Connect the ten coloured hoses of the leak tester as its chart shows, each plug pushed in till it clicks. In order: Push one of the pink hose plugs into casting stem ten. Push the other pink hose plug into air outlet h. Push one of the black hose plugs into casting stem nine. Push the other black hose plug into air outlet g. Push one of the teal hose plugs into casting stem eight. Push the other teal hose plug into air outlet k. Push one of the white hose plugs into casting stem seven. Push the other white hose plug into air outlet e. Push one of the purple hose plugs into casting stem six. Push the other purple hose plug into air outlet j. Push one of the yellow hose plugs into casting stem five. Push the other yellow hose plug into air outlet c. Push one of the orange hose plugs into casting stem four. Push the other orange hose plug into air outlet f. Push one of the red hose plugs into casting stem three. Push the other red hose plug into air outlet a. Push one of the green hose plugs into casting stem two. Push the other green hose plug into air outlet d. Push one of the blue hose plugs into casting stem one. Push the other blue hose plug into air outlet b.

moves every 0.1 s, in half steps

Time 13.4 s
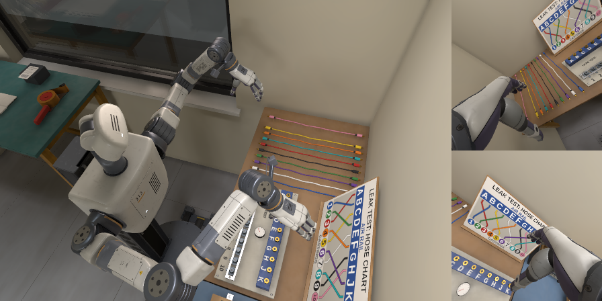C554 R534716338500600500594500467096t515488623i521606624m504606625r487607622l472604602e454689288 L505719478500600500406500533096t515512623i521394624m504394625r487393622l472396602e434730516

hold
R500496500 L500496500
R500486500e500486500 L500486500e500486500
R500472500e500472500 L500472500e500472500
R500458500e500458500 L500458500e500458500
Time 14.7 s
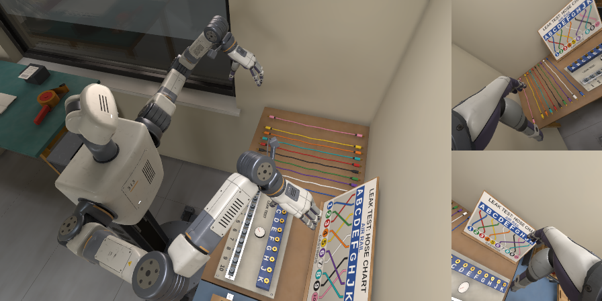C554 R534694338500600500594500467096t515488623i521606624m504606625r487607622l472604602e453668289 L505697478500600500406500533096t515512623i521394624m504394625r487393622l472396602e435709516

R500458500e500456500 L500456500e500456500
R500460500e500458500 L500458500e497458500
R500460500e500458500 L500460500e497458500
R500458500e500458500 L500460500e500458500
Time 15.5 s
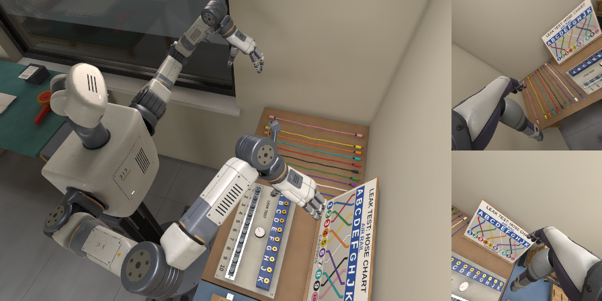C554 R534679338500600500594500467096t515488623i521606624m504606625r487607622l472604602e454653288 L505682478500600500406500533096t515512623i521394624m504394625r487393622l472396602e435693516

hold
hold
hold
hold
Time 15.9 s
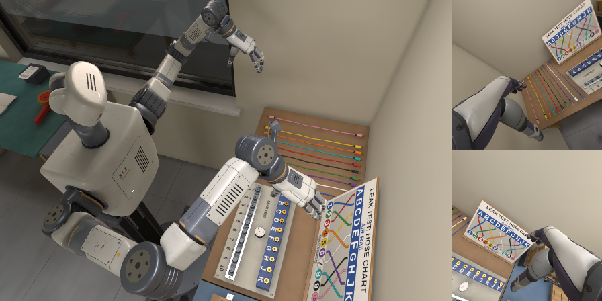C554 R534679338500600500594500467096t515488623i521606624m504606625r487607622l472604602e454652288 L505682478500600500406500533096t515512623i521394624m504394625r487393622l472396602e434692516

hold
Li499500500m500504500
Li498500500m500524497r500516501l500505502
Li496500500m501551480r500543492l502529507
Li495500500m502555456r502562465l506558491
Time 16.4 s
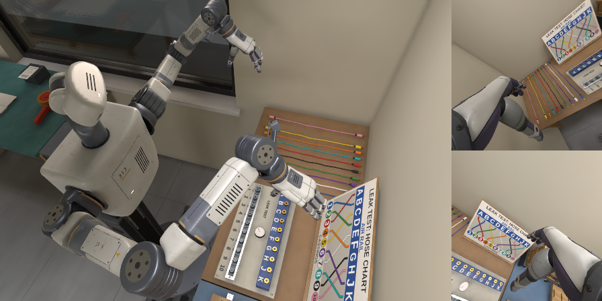C554 R534679338500600500594500467096t515488623i521606624m504606625r487607622l472604602e454652288 L505682478500600500406500533089t515512623i519394624m504421621r487413622l472405606e434692516

Lm502534457r503548448l507558463
Lm501512473l505533455
Ll501507467
Lm500501495l500500489
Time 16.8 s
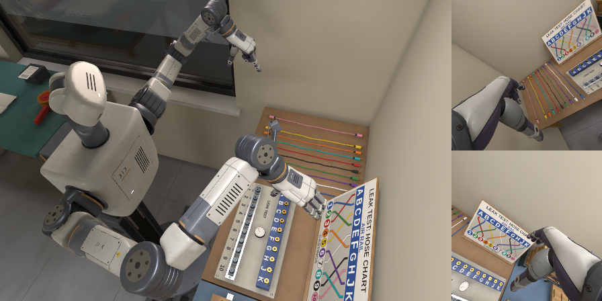C554 R534679338500600500594500467096t515488623i521606624m504606625r487607622l472604602e454652288 L505682478500600500406500533071t515512623i515396624m506456578r490460571l479461565e434692516

Lr500499495l500500495
Ri499500500m500496500
Ri497500500m500476497r500484501l500495502
Ri496500500m501449480r500456492l502471507
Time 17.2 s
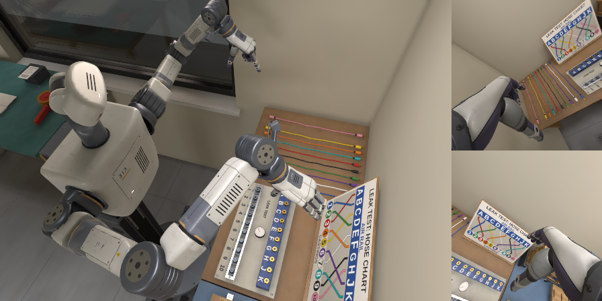C554 R534679338500600500594500467096t515488623i520606624m504599625r487603622l472603603e454652288 L505682478500600500406500533071t515512623i515396624m506456575r490460566l478461560e434692516

Ri495500500m502445456r502438465l506442491
Rm502466457r503452448l507442463
Rm501488473r502478457l505467455
Rr501497480l501493467
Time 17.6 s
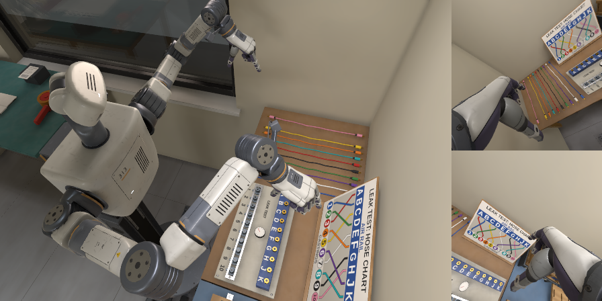C554 R534679338500600500594500467073t515488623i515605624m506545582r490540580l479540582e454652288 L505682478500600500406500533071t515512623i515396624m506456575r490460566l478461560e434692516

Rm500499495r500500495l500500489
Rr500500498l501500498
Rr500501497l500500498
Rr500501497 L502506501500502500500
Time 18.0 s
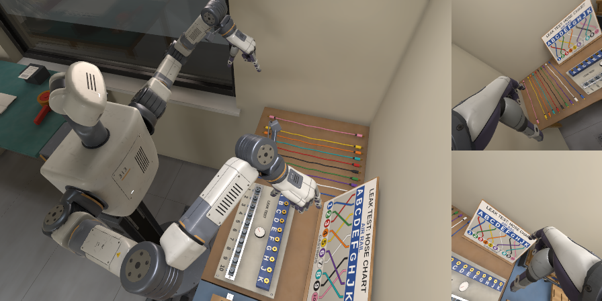C554 R534679338500600500594500467072t515488623i515605624m506544575r490540568l479539562e454652288 L505682478500600500406500533071t515512623i515396624m506456575r490460566l478461560e434692516

Rr500500498l500500498 L503518500502508501500
Rr500500499 L506538500503514503500
L508558499506522502500
L510578498506528502500e474530499
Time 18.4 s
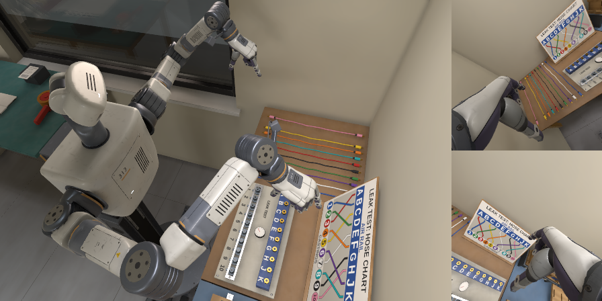C554 R534679338500600500594500467072t515488623i515605624m506544575r490540566l479539560e454652288 L506688478499600502409498541071t515512623i515396624m506456575r490460566l478461560e432694516

L508596494504536501500e476540494
L505610488502542501500
L502626480500546500500
L495636472498550496500e460550488
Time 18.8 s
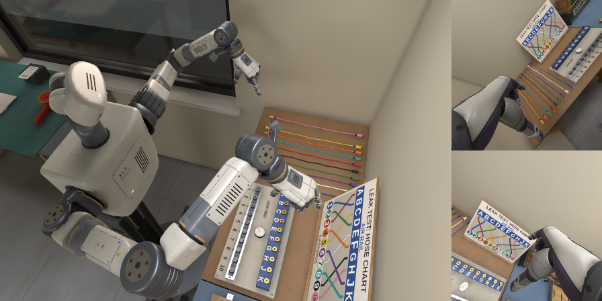C554 R534679338500600500594500467072t515488623i515605624m506544575r490540566l479539560e454652288 L508709476499600505423496564071t515512623i515396624m506456575r490460566l478461560e426702515

L489644461494552492500e456560483
L481644449489552488500
L473644437486550485500
L468636427483546483500
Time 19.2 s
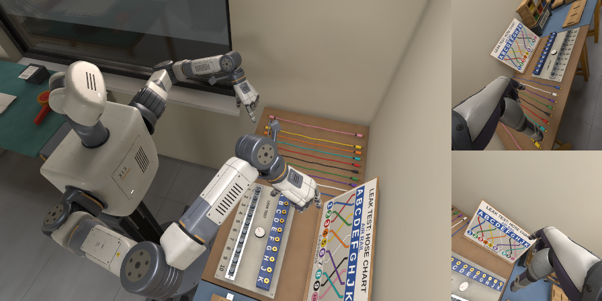C554 R534679338500600500594500467072t515488623i515605624m506544575r490540566l479539560e454652288 L505737466506600499450504586071t515512623i515396624m506456575r490460566l478461560e418713511

L464626417483544480500
L462610413482538478500e461552471
L462592413482532478500e464544471
L462578419482528478500e467540471
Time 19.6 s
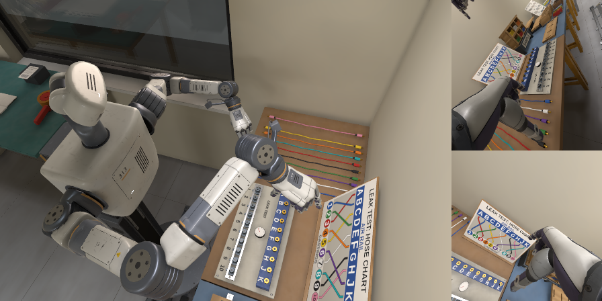C554 R534679338500600500594500467072t515488623i515605624m506544575r490540566l479539560e454652288 L498760449517597484476520595071t515512623i515396624m506456575r490460566l478461560e410723506

L467560426483522480500e473534473
L472546438488516484500e479528479
L480532453489510488500e485520484
L487518472494506492500
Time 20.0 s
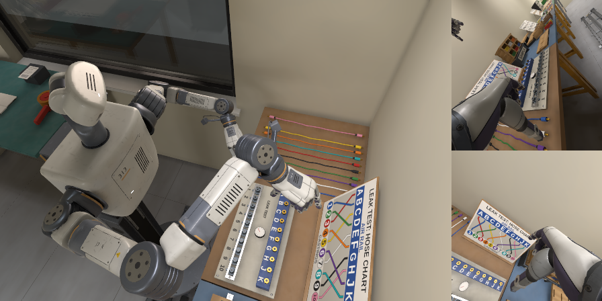C554 R534679338500600500594500467072t515488623i515605624m506544575r490540566l479539560e454652288 L493770436526593473491530595071t515512623i515396624m506456575r490460566l478461560e406729501

L495508488
L497502497498502499500
hold
hold
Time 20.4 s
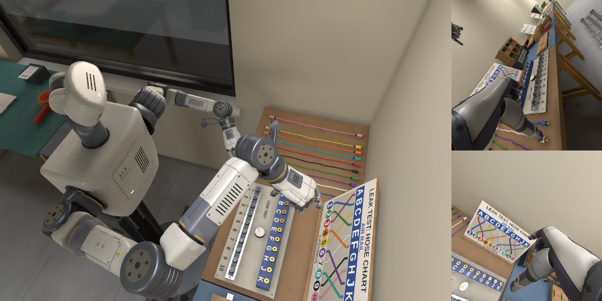C554 R534679338500600500594500467072t515488623i515605624m506544575r490540566l479539560e454652288 L492771434527592471493532594071t515512623i515396624m506456575r490460566l478461560e405730500

hold
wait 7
R500502503502500501500
R499506507504500501500
R497514516510498504500e500504497
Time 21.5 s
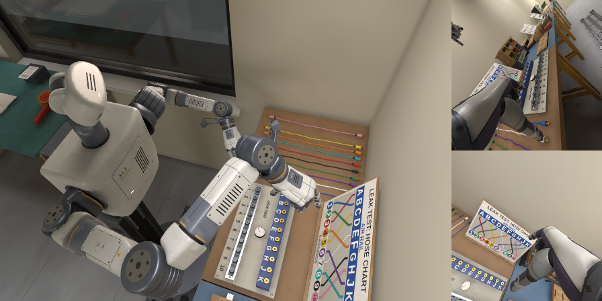C554 R534680339499600502594501467072t515488623i515605624m506544575r490540566l479539560e454653288 L492771434527592471493532594071t515512623i515396624m506456575r490460566l478461560e405730500

R494522524516496506500e500506494
R491528535525496508500e500506494
R487534545530498511500e501514493
R482538554535498515500e501518493
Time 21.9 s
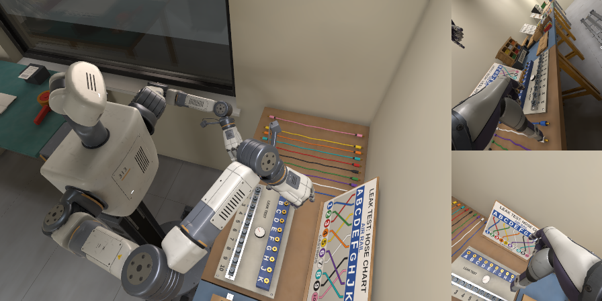C554 R531685346493598518595512470072t515488623i515605624m506544575r490540566l479539560e454654287 L492771434527592471493532594071t515512623i515396624m506456575r490460566l478461560e405730500

R477538562542498519500e502520491
R475536568548500521500e501520490
R469534574555504525500e501524487
R465530576560506529500e502530486
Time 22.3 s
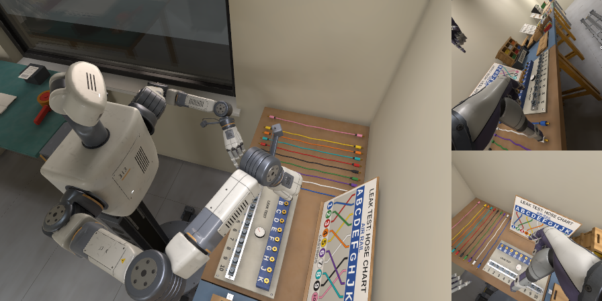C554 R525692362479584549591536477072t515488623i515605624m506544575r490540566l479539560e454658286 L492771434527592471493532594071t515512623i515396624m506456575r490460566l478461560e405730500

R462520579563510534500e501528487
R464510580568514538500e501530487
R465498579572520545500e501532487
R471488573574526552500e497538482
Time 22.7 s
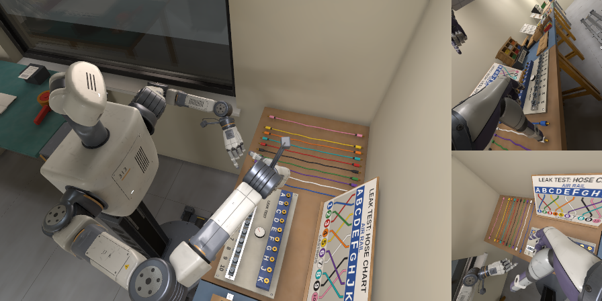C554 R518692378469546583575566492072t515488623i515605624m506544575r490540566l479539560e454664283 L492771434527592471493532594071t515512623i515396624m506456575r490460566l478461560e405730500

R477478565576532559500e499536486
R489474555578536566500e496542483
R503472542577542573500e498540487
R517474529575546582500e496544486
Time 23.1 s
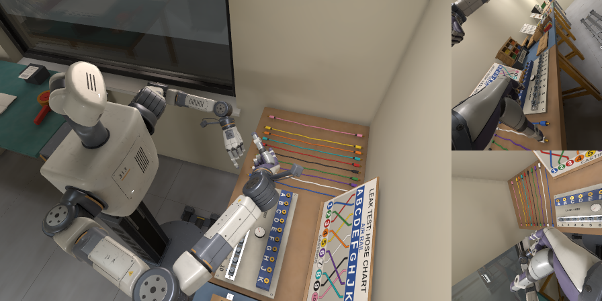C554 R517684389486487598539590518072t515488623i515605624m506544575r490540566l479539560e454671280 L492771434527592471493532594071t515512623i515396624m506456575r490460566l478461560e405730500

R529482515574548592500e496544489
R540498500571550598500e495546488 Le501498498
R547520488568552605500e493548486
R550542477564552609500e494546489
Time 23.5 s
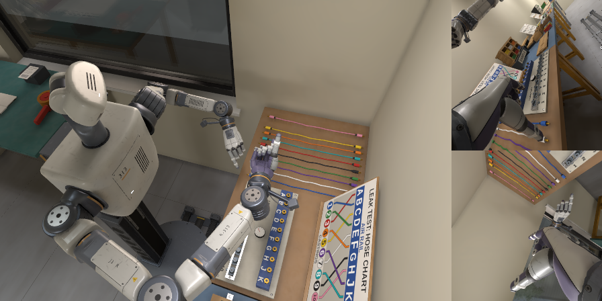C554 R527683389540452578491583555072t515488623i515605624m506544575r490540566l479539560e453679278 L492771434527592471493532594071t515512623i515396624m506456575r490460566l478461560e405730500

R546574469561552615500e492550491
R537596464556552618500e489542488
R525620463550552619500
R505636464544550616500
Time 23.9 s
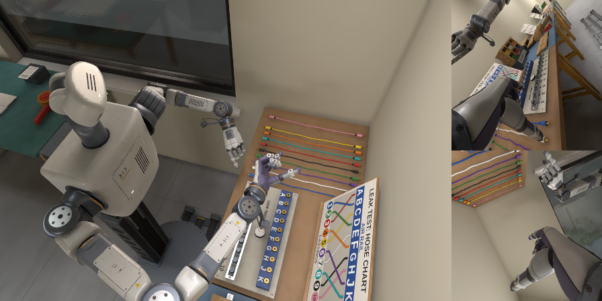C554 R536705380590485540467537587072t515488623i515605624m506544575r490540566l479539560e451688276 L492771434527592471493532594071t515512623i515396624m506456575r490460566l478461560e405730500

R484646467538548614500
R461650471533546611500e487536491
R440650477528544610500e488536495
R422640482524540603500e488534495
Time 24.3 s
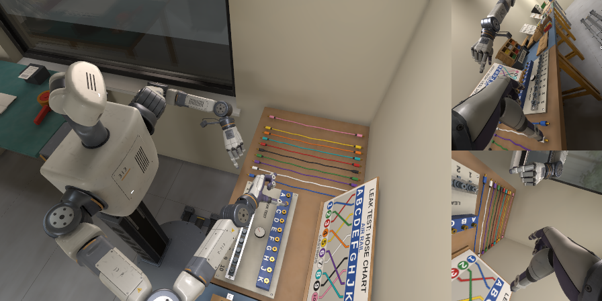C554 R529732374589541517481500598072t515488623i515605624m506544575r490540566l479539560e449696275 L492771434527592471493532594071t515512623i515396624m506456575r490460566l478461560e405730500

R410628484518538598500e490528496
R401616488513534591500
R396598491508530585500
R398582495505526576500
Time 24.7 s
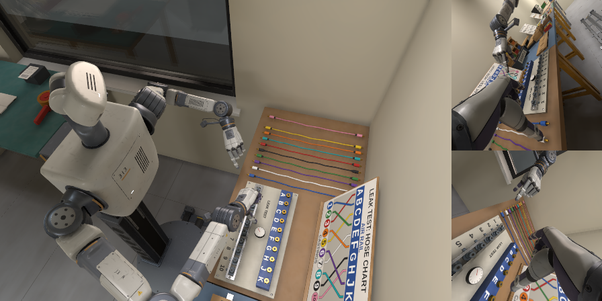C554 R506759371545589506513487598072t515488623i515605624m506544575r490540566l479539560e447701273 L492771434527592471493532594071t515512623i515396624m506456575r490460566l478461560e405730500

R402564496501524568500
R409552497501520559500
R423538496499516550500
R436528497497512540500
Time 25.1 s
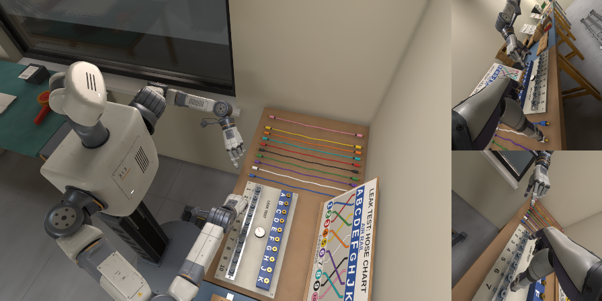C554 R488770370509600502530495595072t515488623i515605624m506544575r490540566l479539560e445704273 L492771434527592471493532594071t515512623i515396624m506456575r490460566l478461560e405730500

R450518499498508530500
R467512501498504520500
R484506500499502510500
hold
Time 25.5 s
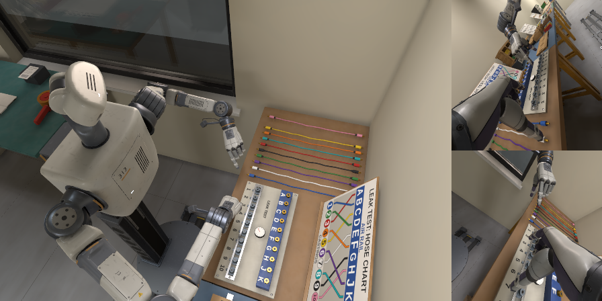C554 R482772370497600501533500594072t515488623i515605624m506544575r490540566l479539560e445705273 L492771434527592471493532594071t515512623i515396624m506456575r490460566l478461560e405730500

hold
hold
R500500500
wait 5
B500505500
B500518500
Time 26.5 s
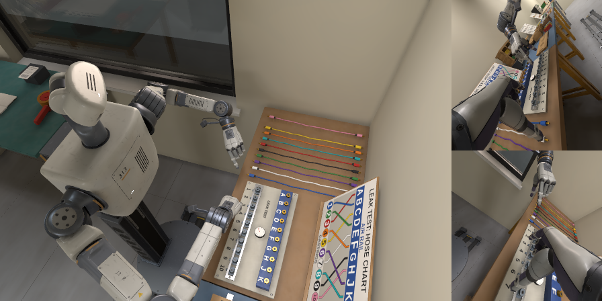C554 R482772370497600501533500594072t515488623i515605624m506544575r490540566l479539560e445705273 L492770435527592471493532594071t515512623i515396624m506456575r490460566l478461560e405730501

L502500501 B500534500
B500548500
R505500512499500502500 L505504512499500502500 B500557500
R503500508 B500561499
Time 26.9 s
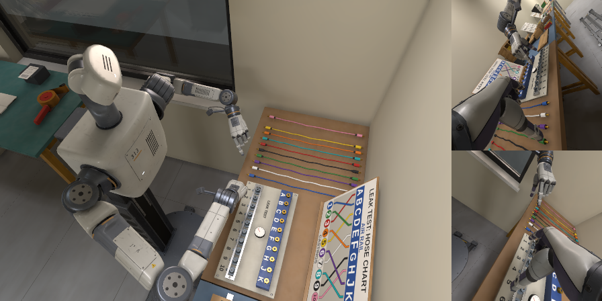C554 R489772390497600501533500594072t515488623i515605624m506544575r490540566l479539560e451705290 L499771454527592471492532594071t515512623i515396624m506456575r490460566l478461560e411730517

B500558499
B500549500
B500537500
B500521500
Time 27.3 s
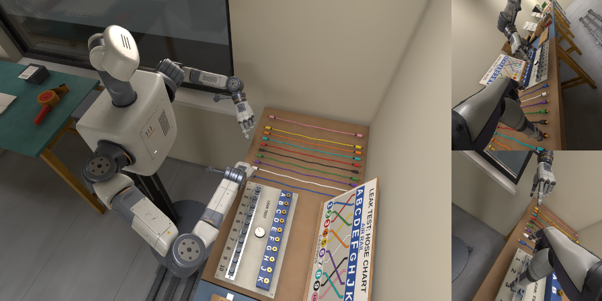C554 R495772409497600501533501594072t515488623i515605624m506544575r490540566l479539560e458705310 L506771473526592470493532594071t515512623i515396624m506456575r490460566l478461560e418730537

B500507501
B500499507
B500498517
B500500527
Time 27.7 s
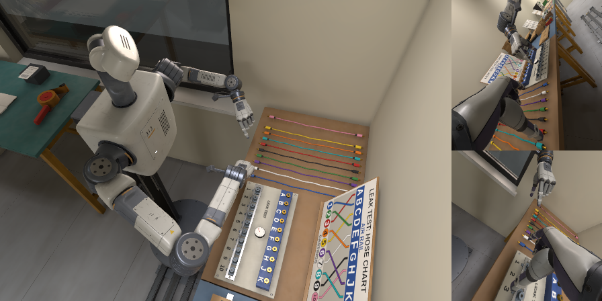C554 R495772410497600501530500595072t515488623i515605624m506544575r490540566l479539560e460705313 L504770475528592472490532594071t515512623i515396624m506456575r490460566l478461560e417730539

B500501536
B500501544
L500502503 B500501553
B500500560
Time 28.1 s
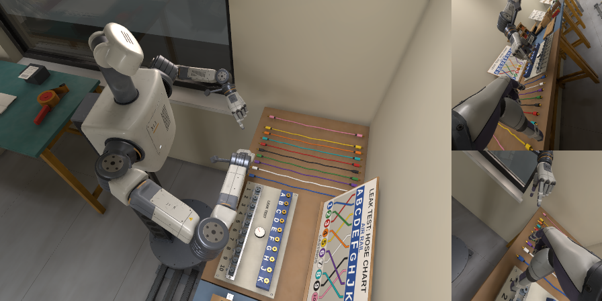C554 R497772425496600500517500599072t515488623i515605624m506544575r490540566l479539560e474705321 L496771490531592476477532592071t515512623i515396624m506456575r490460566l478461560e402730541

B500500566
B500500572
B500500578
B500500581
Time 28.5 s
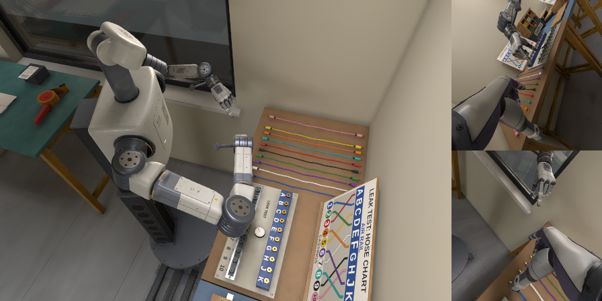C554 R494772445496600500496500600072t515488623i515605624m506544575r490540566l479539560e493705338 L480771508535592483458532585071t515512623i515396624m506456575r490460566l478461560e378730539

B500500584
B500500586
B500500586
B500500585
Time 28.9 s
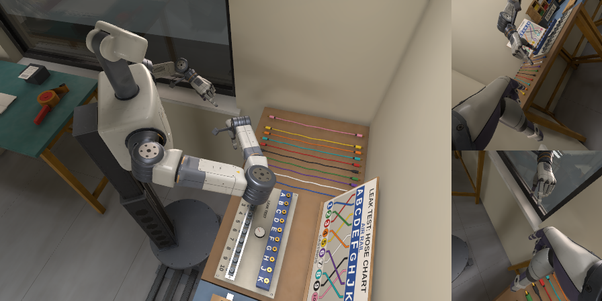C554 R486772468497600499472500596072t515488623i515605624m506544575r490540566l479539560e511705364 L457771526539592492439532572071t515512623i515396624m506456575r490460566l478461560e351730531

B500500584
B500500581
B500500577
B500500572
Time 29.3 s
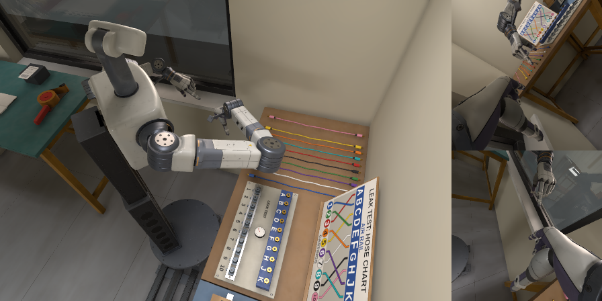C554 R474772487497600498451500587072t515488623i515605624m506544575r490540566l479539560e521705392 L432771536540592501424532556071t515512623i515396624m506456575r490460566l478461560e328730517

B500500566
B500500558
B500500551
B500500543
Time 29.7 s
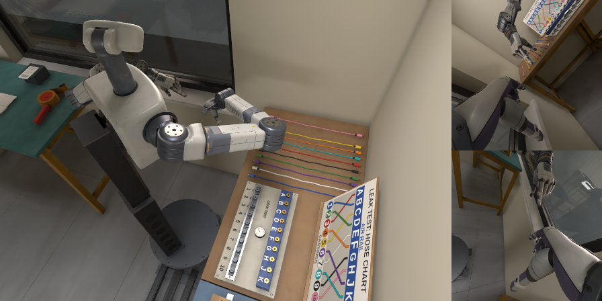C554 R462772498497600498437500578072t515488623i515605624m506544575r490540566l479539560e525705413 L413771540539592507416532543071t515512623i515396624m506456575r490460566l478461560e313730503

B500500535
B500500525
B500500516
hold
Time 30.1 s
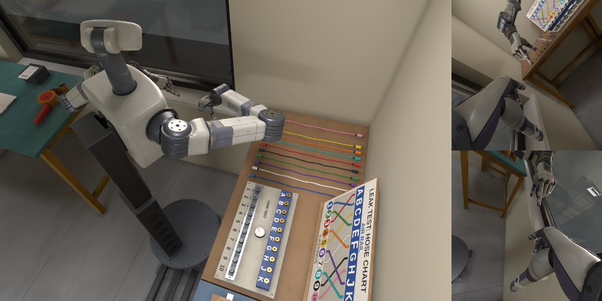C554 R457772502498600497432500573072t515488623i515605624m506544575r490540566l479539560e526705423 L406771541538592510413532538071t515512623i515396624m506456575r490460566l478461560e307730496

hold
B500500500
hold
hold
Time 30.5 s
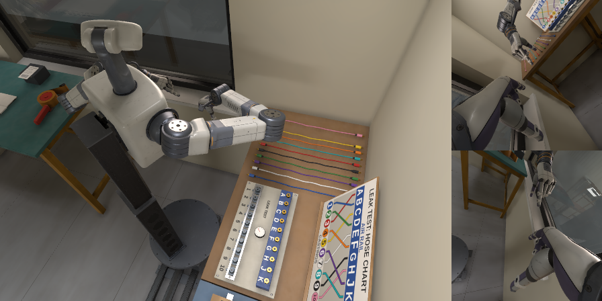C554 R458772502497600498432500573072t515488623i515605624m506544575r490540566l479539560e526705424 L406771541538592510413532538071t515512623i515396624m506456575r490460566l478461560e306730496

R534506506500512503500t500505502i500490502 Lt500495501i500505501
R573512511499526507500t500512501i500483498 Lt500488501i500512501
R613518517496538510500i500484497 Lt500486501i500512500
R629522520498544511500t500511499i500487489 Lt500487500
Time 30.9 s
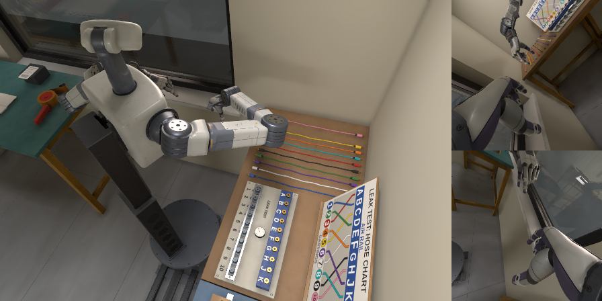C554 R472774504492600497446498584052t515499624i515587622m506544575r490540566l479539560e527706418 L406771541538592510413532538051t515499624i515410626m506456575r490460566l478461560e306730496

R640524522498550511500t500510494i501488485e511504451 Lt500488500i500508499
R643524522499552513500t500512487i501489487e507506458 Lt500487500i500513500
R645524523498552514500t500511484i501491493e504508469 Lt500487500i500513500
R645526523497550513500t501511488i501491499e499512483 Lt500489500i500512500
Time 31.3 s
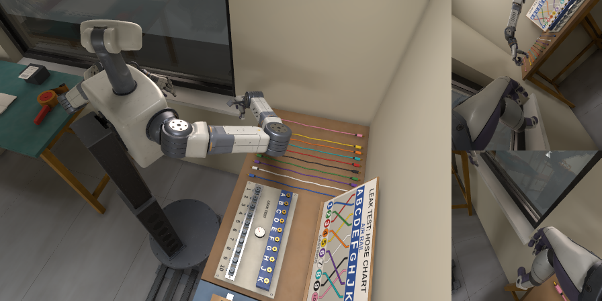C554 R500779509482598500479496598030t516514610i516573608m506544575r490540566l479539560e529708409 L406771541538592510413532538030t515484624i515423625m506456575r490460566l478461560e306730496

R647524523498552511500t501512494i500495500e498512493 Lt500491500i500510500
R643524522498552511500t501511498i500495500e494514500 Lt500493500i500504500
R632524520498548511500t500503499i500497500e492514512 Lt500498500i500504500
R622520519499544510500t500500499 Lt500497500
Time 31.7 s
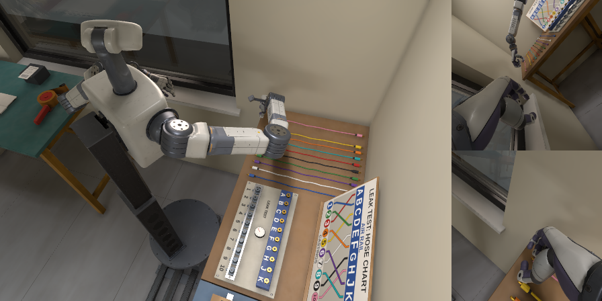C554 R527783513475597505512498599017t517524607i517567608m506544575r490540566l479539560e528710410 L406771541538592510413532538019t515477624i516430625m506456575r490460566l478461560e306730496

R603518516499538507500t500499500 Lt501490498i501512498m500500499r500500499l501500499
R590516516499532507500t501503500 Lt500498500i500501500m500500499r500501500l501500500
R574512512498526506500 Lt501486497i501513497m500500498r500500499l500499499
R557512511499522504500t500504499i501495498m500500499r500500499l500500499 Lt499504501i499495501m500500501r500500501l500500501
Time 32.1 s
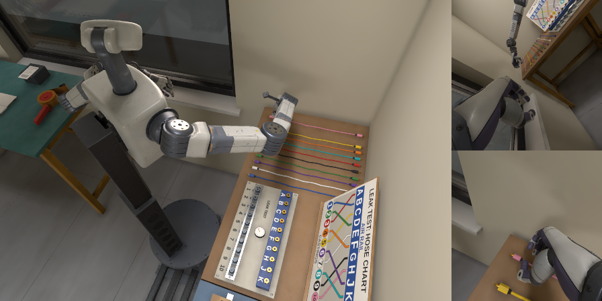C554 R544786516471595510533500595015t517526606i517567608m506544574r490540566l479539560e526713415 L406771541538592510413532538005t516468623i516439624m506456573r490460565l479461559e306730496

R534506506t500502500i500499500m500500499r500500501 Lm500500501
Rm500499500r500500501 Ll500500501
Rm500500501r500500501
Ri500501500
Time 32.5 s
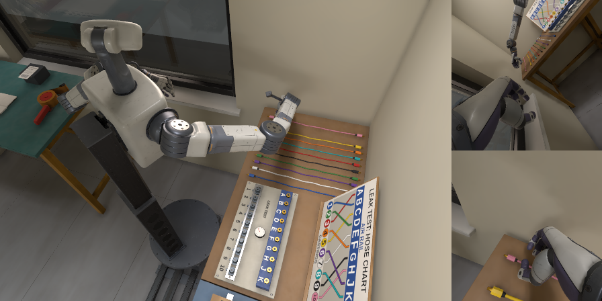C554 R546787517471595511536500593012t517528606i517566608m506543574r490540567l478539559e525714417 L406771541538592510413532538016t515475624i515432625m506456574r490460566l479461560e306730496

hold
R493512505
R481534510
R471550515
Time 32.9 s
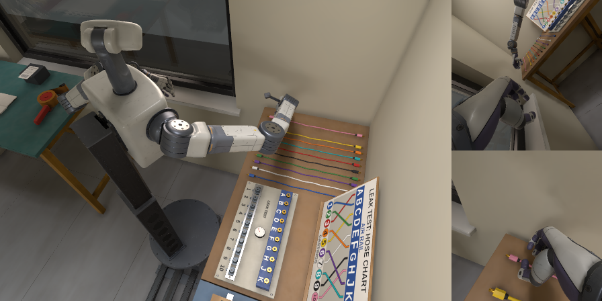C554 R544791518471595511536500593013t517528606i517566608m506544575r490540567l478539559e524715418 L406771541538592510413532538016t515475624i515432625m506456574r490460566l479461560e306730496

R471554515500498500500
R478550513
R488546505
R496538502
